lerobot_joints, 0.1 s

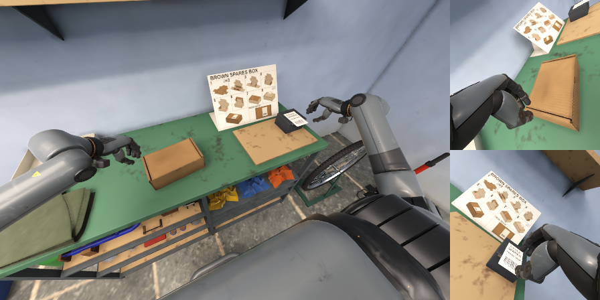R joints -11 53 36 91 78 -55 -29, 496 -653 170, 39 1 -92, 92 1 39, 31, tips 17 23 124, 26 70 125, 6 70 125, -15 71 121. L joints 43 72 -51 122 59 -48 27, 571 147 161, 7 -5 -100, -79 60 -9, 12, tips 17 -32 124, 25 -61 124, 6 -61 125, -14 -61 121. Torso joints 717. Base. Head -24 50. Camera 122 -31 608, 59 -26 -76, -40 -92 0
{"right_j1.pos": -11.1, "right_j2.pos": 53.3, "right_j3.pos": 35.6, "right_j4.pos": 91.3, "right_j5.pos": 78.5, "right_j6.pos": -54.6, "right_j7.pos": -28.6, "right_grip.pos": 32, "right_thumb_x.pos": 16.9, "right_thumb_y.pos": 22.8, "right_thumb_z.pos": 123.5, "right_index_x.pos": 25.6, "right_index_y.pos": 70.2, "right_index_z.pos": 124.7, "right_middle_x.pos": 5.6, "right_middle_y.pos": 70.4, "right_middle_z.pos": 124.8, "right_ring_x.pos": -14.8, "right_ring_y.pos": 71.4, "right_ring_z.pos": 121.4, "left_j1.pos": 43.1, "left_j2.pos": 71.8, "left_j3.pos": -51.2, "left_j4.pos": 122.0, "left_j5.pos": 59.3, "left_j6.pos": -48.0, "left_j7.pos": 26.6, "left_grip.pos": 13, "left_thumb_x.pos": 17.0, "left_thumb_y.pos": -32.2, "left_thumb_z.pos": 123.5, "left_index_x.pos": 24.8, "left_index_y.pos": -60.8, "left_index_z.pos": 124.3, "left_middle_x.pos": 5.6, "left_middle_y.pos": -61.3, "left_middle_z.pos": 125.0, "left_ring_x.pos": -13.9, "left_ring_y.pos": -61.5, "left_ring_z.pos": 121.3, "t1.pos": 716.6, "forward.pos": 0.0, "left.pos": 0.0, "turn_left.pos": 0.0, "pan.pos": -23.6, "tilt.pos": 49.5}

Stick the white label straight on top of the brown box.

{"right_j1.pos": -12.0, "right_j2.pos": 42.7, "right_j3.pos": 41.1, "right_j4.pos": 90.4, "right_j5.pos": 87.3, "right_j6.pos": -49.0, "right_j7.pos": -45.5, "right_grip.pos": 33, "right_thumb_x.pos": 17.0, "right_thumb_y.pos": 22.6, "right_thumb_z.pos": 123.6, "right_index_x.pos": 25.6, "right_index_y.pos": 70.3, "right_index_z.pos": 124.8, "right_middle_x.pos": 5.6, "right_middle_y.pos": 71.0, "right_middle_z.pos": 124.1, "right_ring_x.pos": -15.2, "right_ring_y.pos": 71.3, "right_ring_z.pos": 121.4, "left_j1.pos": 43.1, "left_j2.pos": 71.7, "left_j3.pos": -51.2, "left_j4.pos": 121.9, "left_j5.pos": 59.3, "left_j6.pos": -48.0, "left_j7.pos": 26.6, "left_grip.pos": 13, "left_thumb_x.pos": 16.9, "left_thumb_y.pos": -31.9, "left_thumb_z.pos": 123.6, "left_index_x.pos": 24.7, "left_index_y.pos": -61.5, "left_index_z.pos": 124.5, "left_middle_x.pos": 5.6, "left_middle_y.pos": -61.3, "left_middle_z.pos": 125.0, "left_ring_x.pos": -13.4, "left_ring_y.pos": -61.4, "left_ring_z.pos": 121.3, "t1.pos": 716.5, "forward.pos": 0.0, "left.pos": 0.0, "turn_left.pos": 0.0, "pan.pos": -23.5, "tilt.pos": 49.5}
